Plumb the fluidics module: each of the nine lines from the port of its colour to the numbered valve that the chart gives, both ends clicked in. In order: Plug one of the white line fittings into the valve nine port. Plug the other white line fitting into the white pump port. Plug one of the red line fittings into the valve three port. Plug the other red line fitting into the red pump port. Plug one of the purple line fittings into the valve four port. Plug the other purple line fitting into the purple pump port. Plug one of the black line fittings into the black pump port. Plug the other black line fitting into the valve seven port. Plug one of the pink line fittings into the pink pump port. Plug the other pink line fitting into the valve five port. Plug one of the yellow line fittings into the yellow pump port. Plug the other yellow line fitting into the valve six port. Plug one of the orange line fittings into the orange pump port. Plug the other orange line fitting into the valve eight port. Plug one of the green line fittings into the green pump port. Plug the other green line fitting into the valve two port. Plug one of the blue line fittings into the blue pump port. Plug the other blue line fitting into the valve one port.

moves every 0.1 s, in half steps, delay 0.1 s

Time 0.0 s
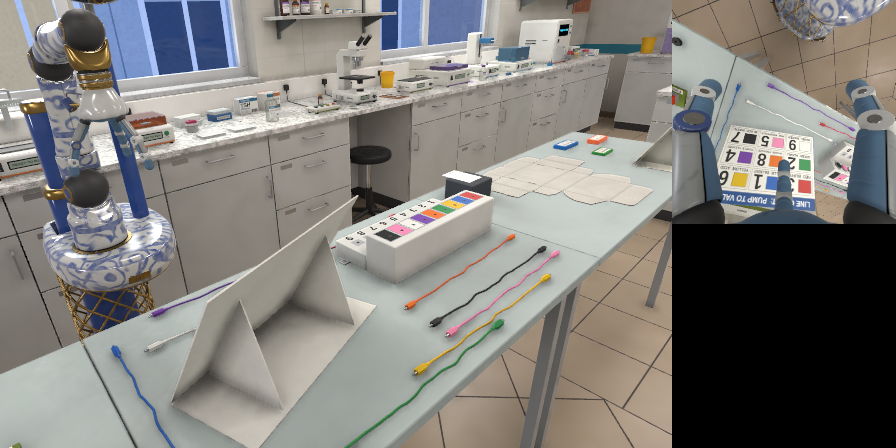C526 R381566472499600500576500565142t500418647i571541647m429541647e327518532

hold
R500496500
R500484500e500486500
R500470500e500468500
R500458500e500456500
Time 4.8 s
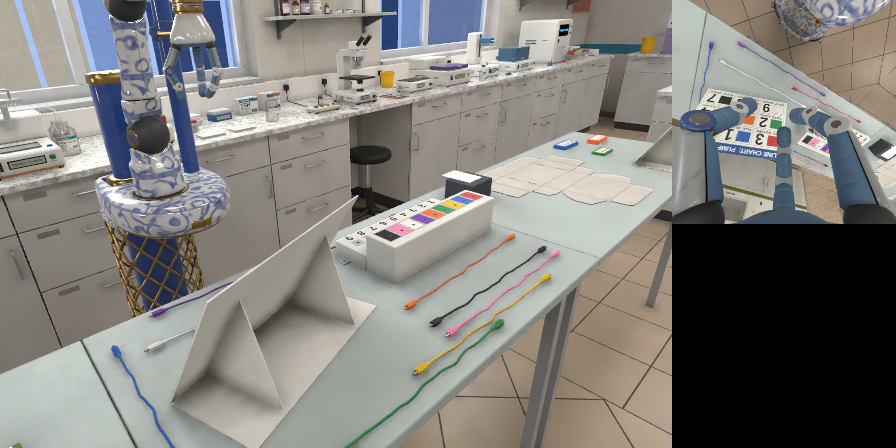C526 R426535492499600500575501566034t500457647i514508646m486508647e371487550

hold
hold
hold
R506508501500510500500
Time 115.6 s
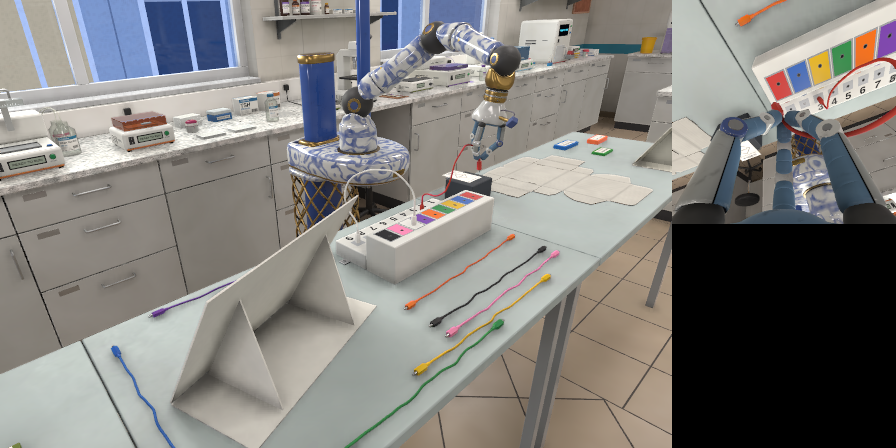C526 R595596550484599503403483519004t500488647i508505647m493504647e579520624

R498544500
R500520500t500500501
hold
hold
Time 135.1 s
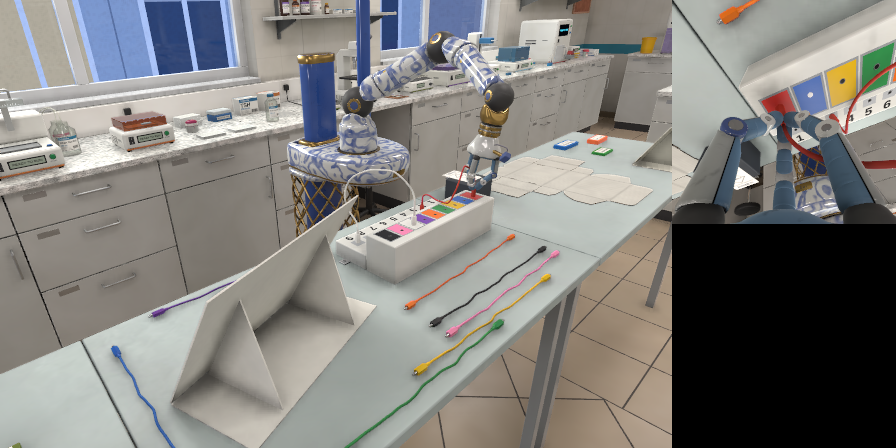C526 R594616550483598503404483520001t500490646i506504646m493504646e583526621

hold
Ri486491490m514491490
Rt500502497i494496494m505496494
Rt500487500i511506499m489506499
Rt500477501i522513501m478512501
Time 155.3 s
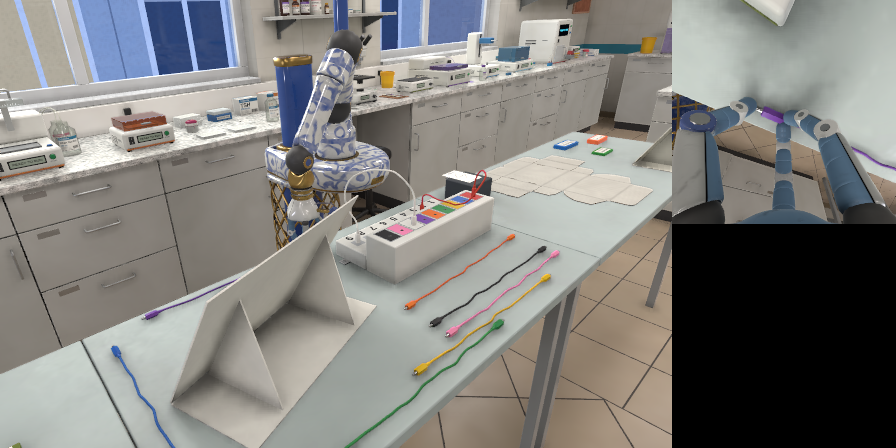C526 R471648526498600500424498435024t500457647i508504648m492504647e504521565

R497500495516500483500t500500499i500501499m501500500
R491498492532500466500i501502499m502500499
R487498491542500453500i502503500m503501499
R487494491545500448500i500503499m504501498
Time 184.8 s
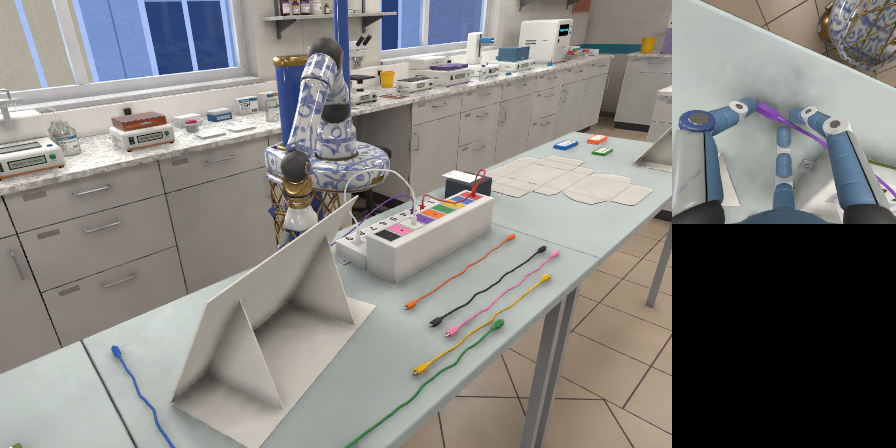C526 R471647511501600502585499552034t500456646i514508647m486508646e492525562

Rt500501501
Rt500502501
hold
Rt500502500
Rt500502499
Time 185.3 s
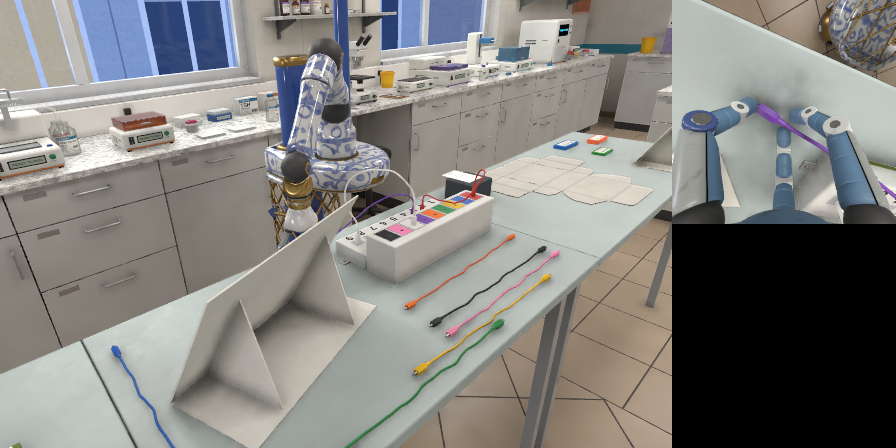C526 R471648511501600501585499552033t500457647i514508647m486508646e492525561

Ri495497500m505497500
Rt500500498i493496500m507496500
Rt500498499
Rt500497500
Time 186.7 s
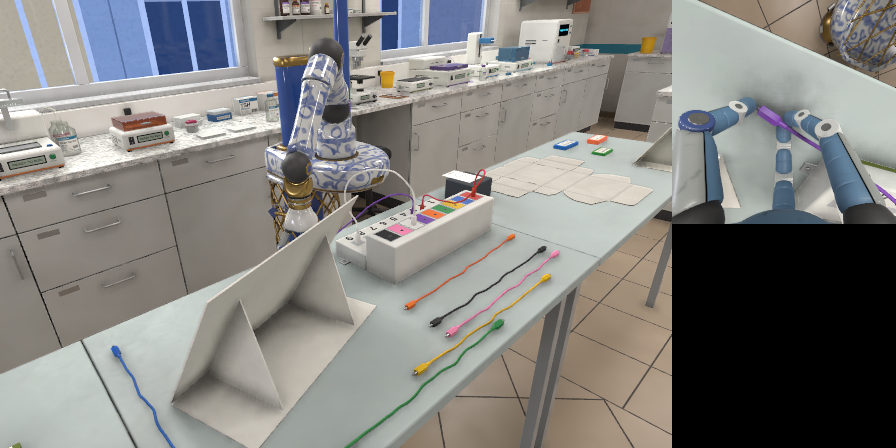C526 R471648511496600499585504552024t500456646i507504647m493504647e495524562

R513496509466500558500
R513494509463500560500
R513490507463500560500
R509486504470498549500
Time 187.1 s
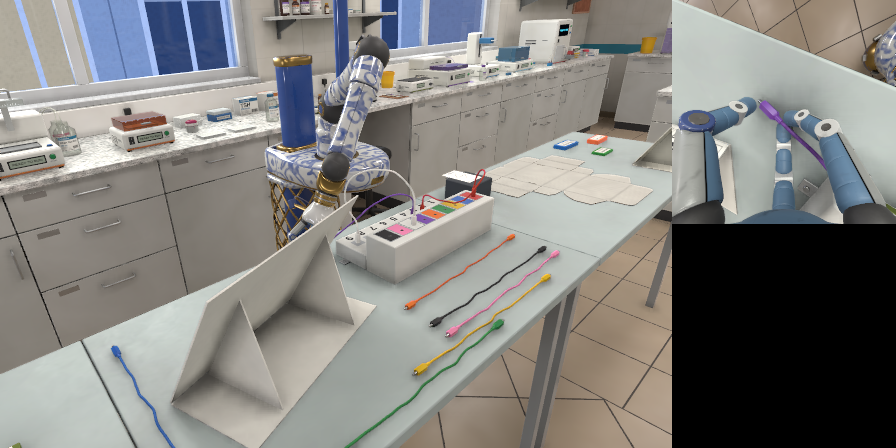C526 R472647512459588477575547546024t500456646i507504647m493504647e528528568

R506486499476498536500
R502492498485500522500
hold
hold
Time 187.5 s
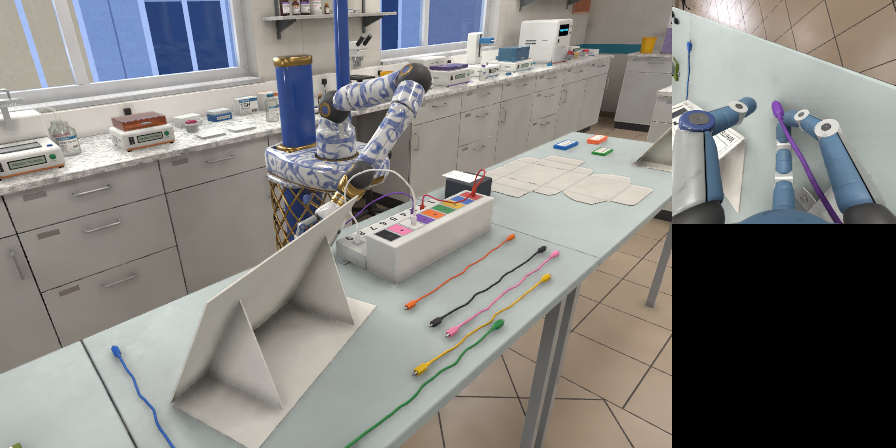C526 R473644512438569463559572537024t500456646i507504647m493504647e555546578

hold
Rt500509501
Rt500504503
Rt500504503
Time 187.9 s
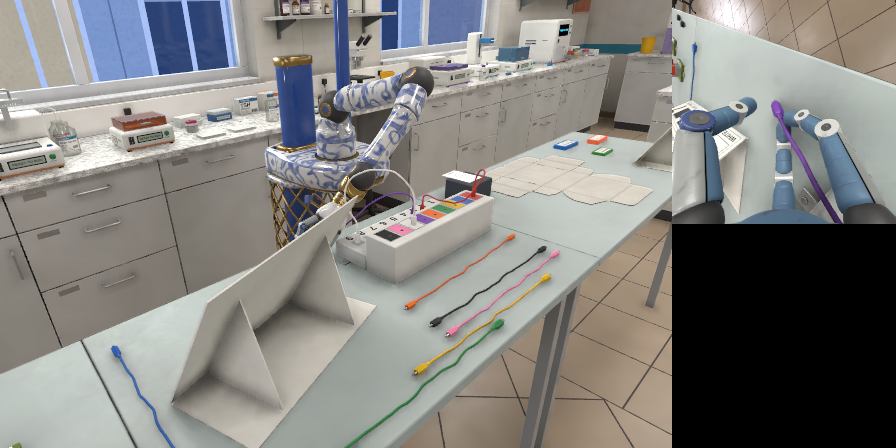C526 R473644512437568463558573536023t500458647i507504647m493504647e556547579

Rt500505503
Rt500508501
Rt500510500
Rt500511499
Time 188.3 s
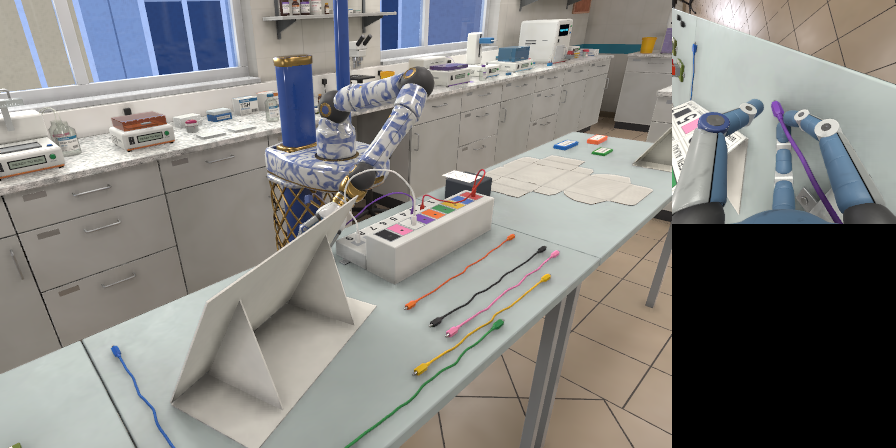C526 R473644512437568463558573536018t500466650i507504647m493504647e556547579

Rt500511499
Rt500511498
Rt500511498
Rt500509498
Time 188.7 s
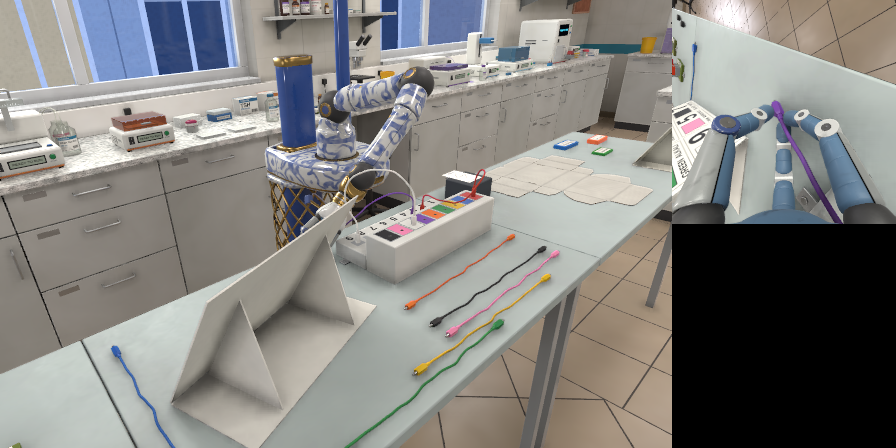C526 R473644512437568463558573536009t500480649i507504647m493504647e556547579

hold
Rt500503499
R500496500t500504498
R500490500t500505497i499500499
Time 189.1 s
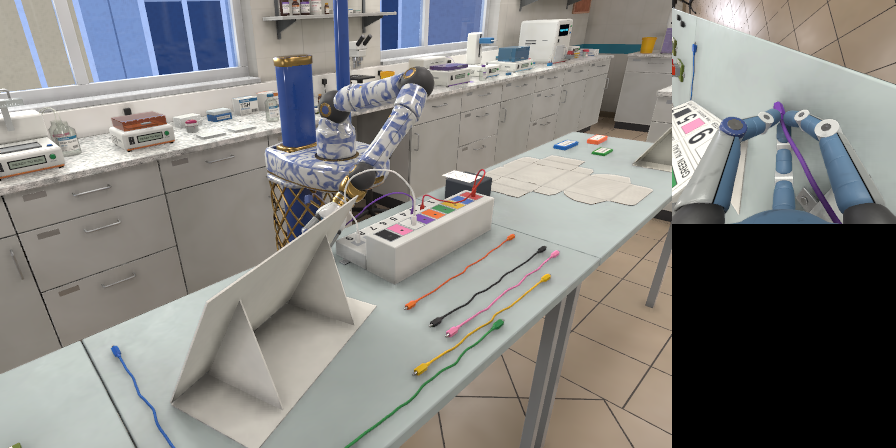C526 R473644512437568463558573536004t500487648i507504647m493504647e556547579

R500480500502500498500t500505496i499500498m501499499
R500468500505498497500t500505496m502498499
R500450500512496492500i499498498
R500434500518494489500t500503499i499496499m502497499e446406503
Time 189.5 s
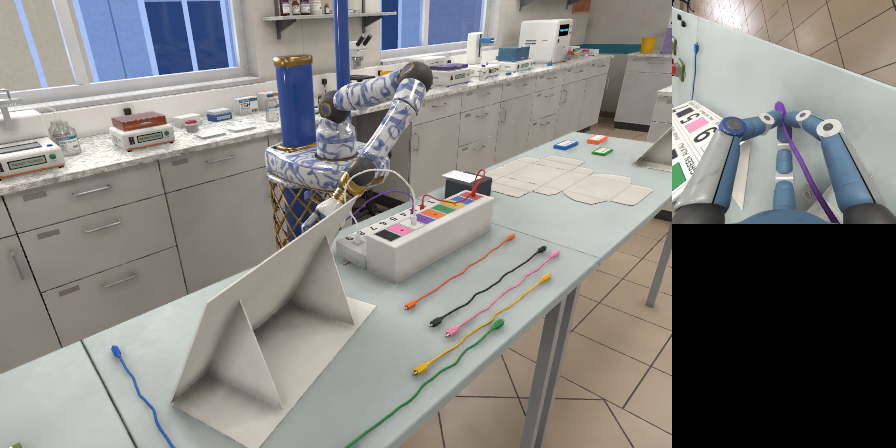C526 R473640512438570463559572538003t500489645i507505646m493505647e555543579

R502420498526490483500e425388509
R505410497531488478500e403382513
R509402496536484475500e390388518
R511398496536482473500e394408521
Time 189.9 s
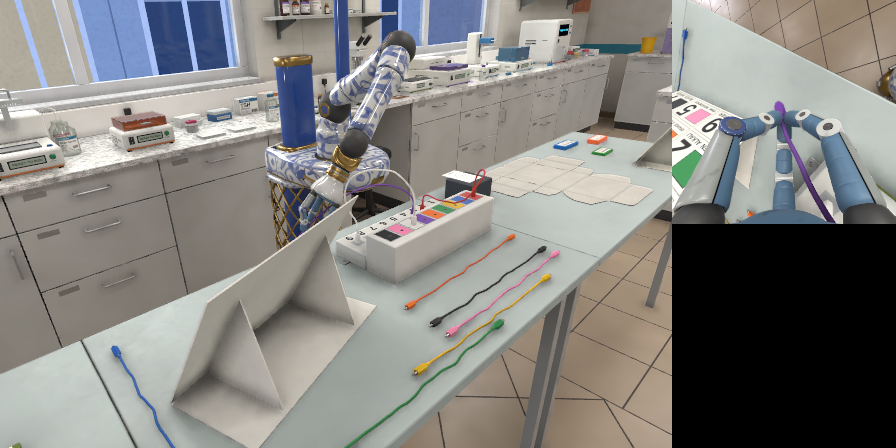C526 R474625512449582473563557553003t500489646i508504646m493504647e540520581

R519396496537482471500
R527400497535482468500
R535402497535480466500
R543406499533480466500
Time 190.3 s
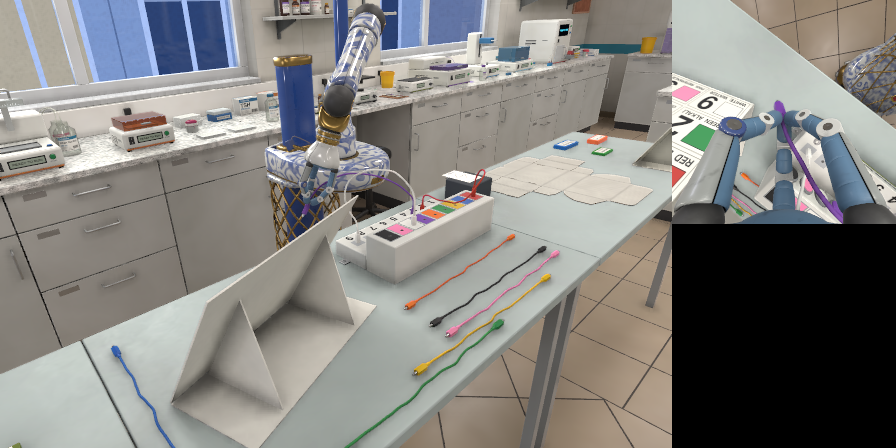C526 R479604512470595490564528572003t500489646i508504646m493504647e520505586

R558414497531478468500
R572422498529478467500
R588434500524476472500e496514481
R602442500517474477500e511514488
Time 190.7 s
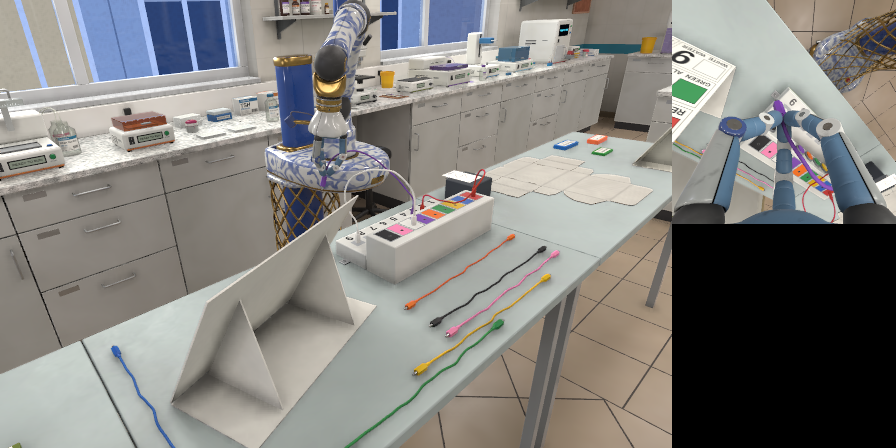C526 R491586512493599509555497584003t500489646i508504646m493504647e511503584

R618456502509472484500
R628472504506472489500
R634488503504474493500
R636502501501478494500
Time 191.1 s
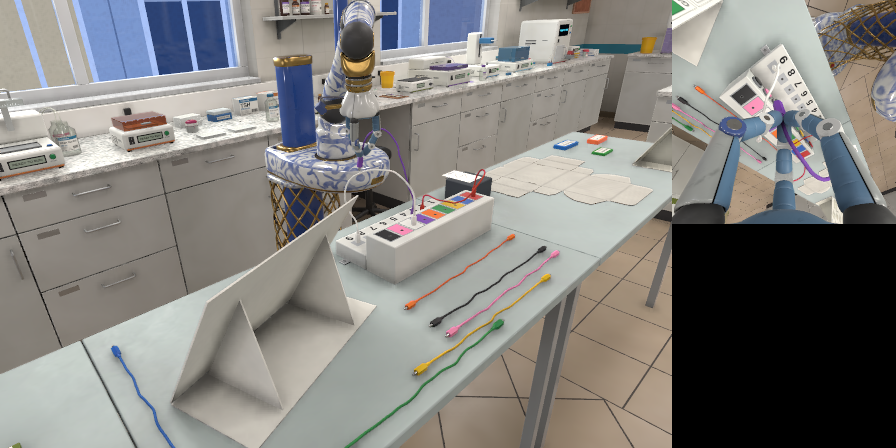C526 R514576512502599516536484592003t500489646i508504646m493505647e515505583

R628522504499484496500
R613544505499490496500
R591568504501494496500
R567590503500498498500e541530488
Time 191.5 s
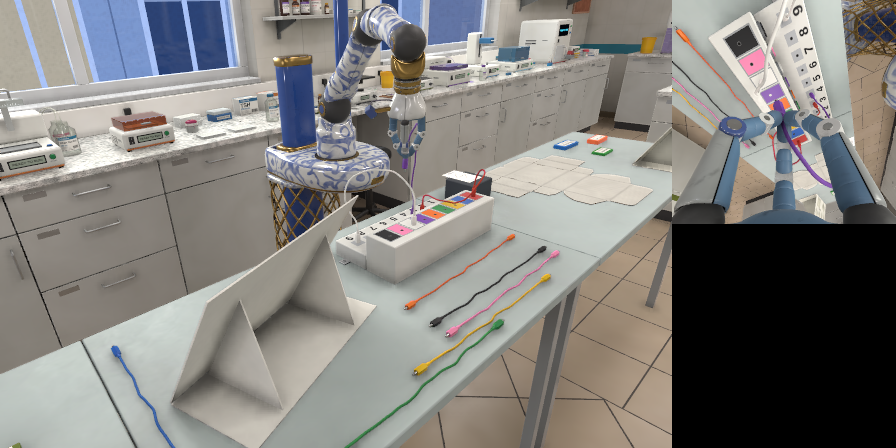C526 R541580512502599517524483596003t500489646i508504646m493504647e524510582

R542600504e535528491
R523596507e524522491
R509574506
R504548503
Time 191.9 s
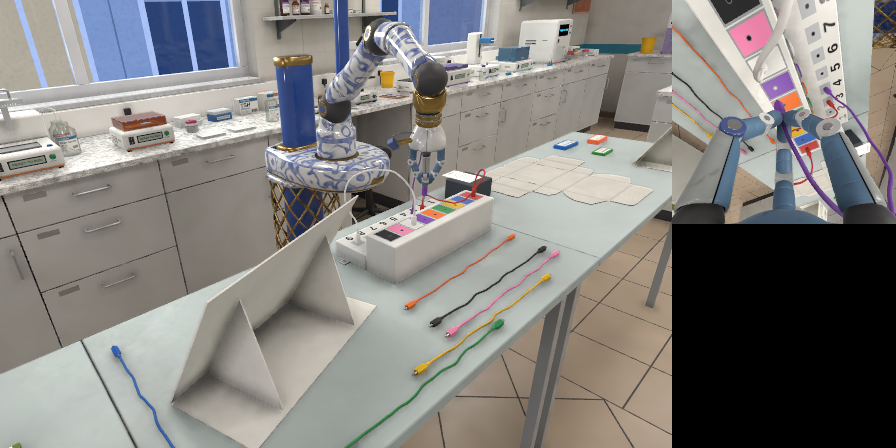C526 R551600513503598517523483596003t500489646i508504646m493504647e531516579

R502526500
hold
R498500500
hold
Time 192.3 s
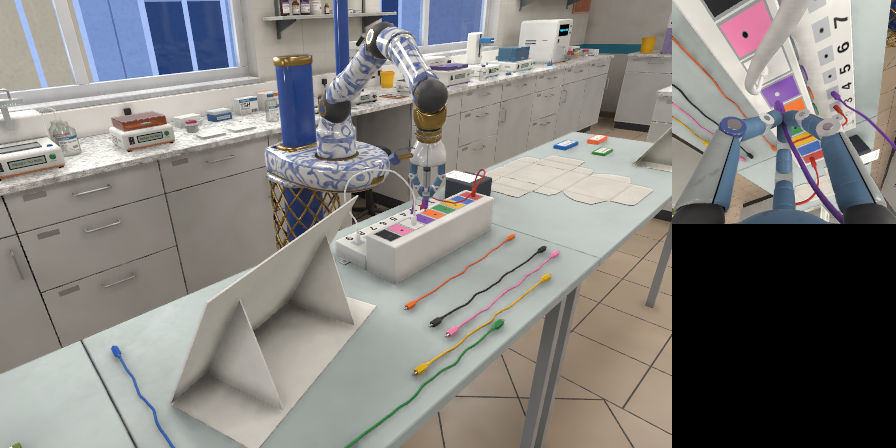C526 R552607514503599517523483596003t500489646i508504646m493504647e532518578

hold
hold
R496510499504500501500
R495522497508500502500
R496524497
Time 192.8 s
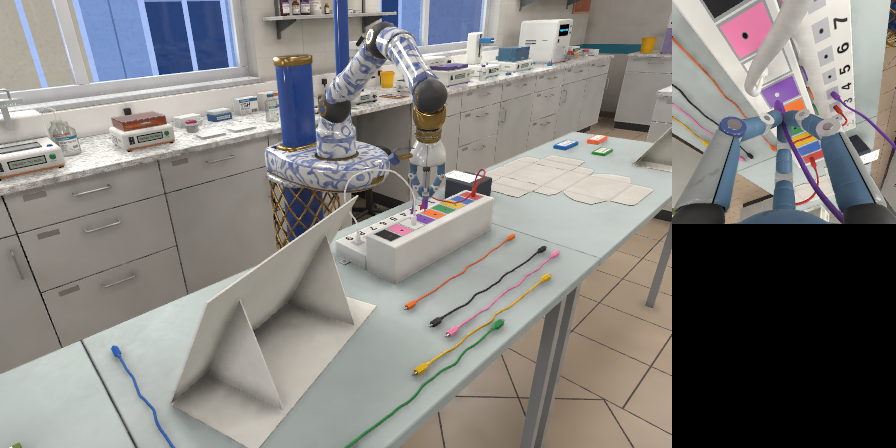C526 R552607514503598518523482596003t500489646i508504646m493504647e532518577

R500518500
R504512503
R505512503
R507512504
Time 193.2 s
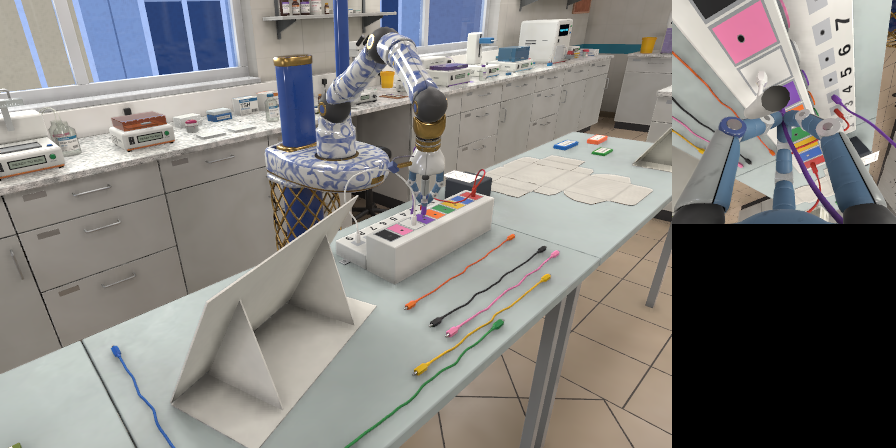C526 R551611513502598520523480595003t500489646i508504646m493504647e532521575

R505510503
R500514500
R496518499498500498500
R494516499
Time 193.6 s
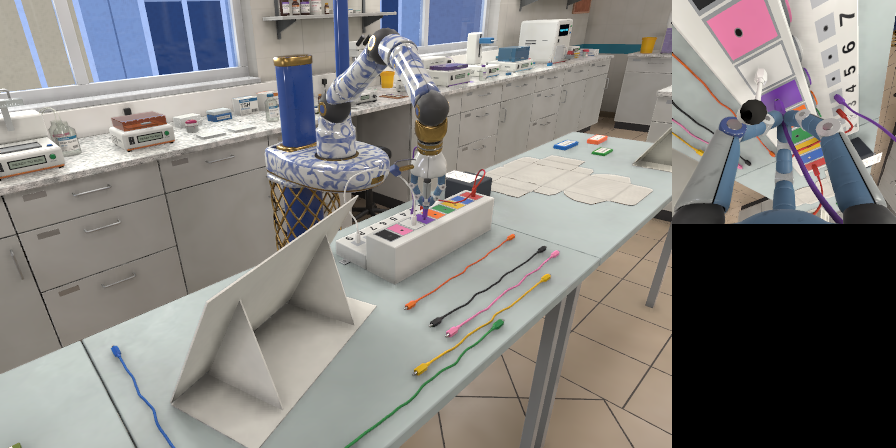C526 R552614514502598520523480595003t500490645i508504646m493505647e533522575

Rt500497503i498500500m501499499
Rt500495504i495501500m502498499
Rt500494504i494501500m503497498
Rt500494503i493500499m504497498
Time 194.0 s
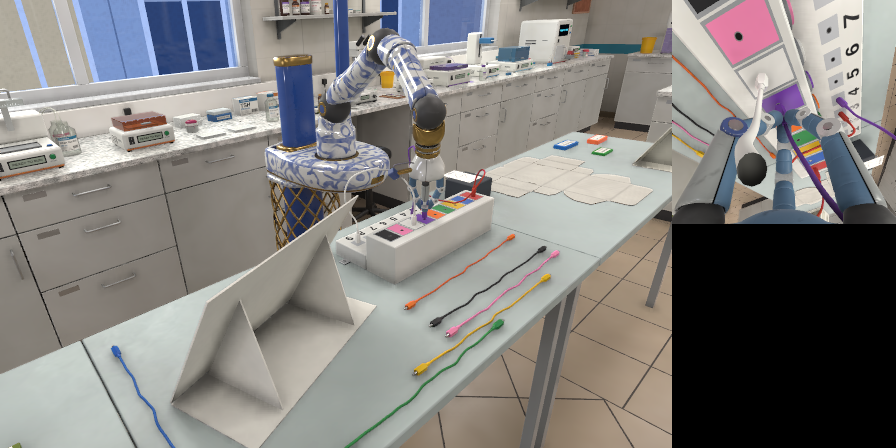C526 R552615514503598519523480595005t500489647i509505648m492505647e533521575

Rt500497501i492499497m505496497
Rt500502498i494497496
hold
Rt500513494i494493496m505498497
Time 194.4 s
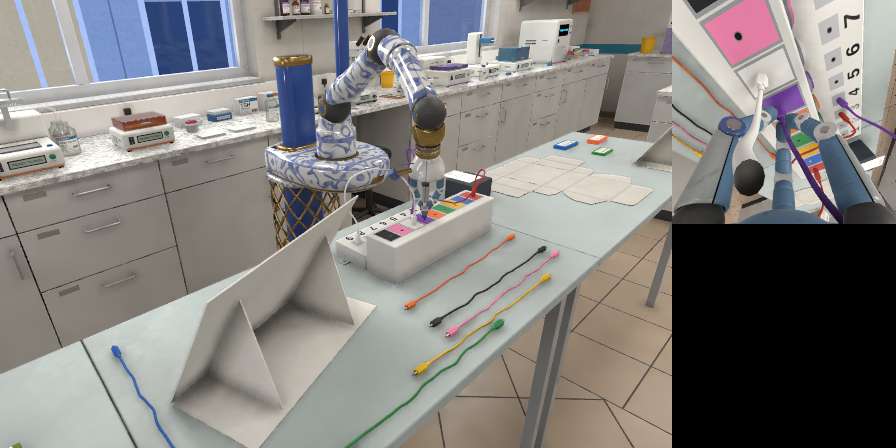C526 R552616514503598519523480595004t500483649i504506647m494502645e533522575

R500502498t500521490i485487489m514493490
R500504498t500527486i477483481m522488483
R500510500i477481479m522487482
R500518500t500524486i478481480
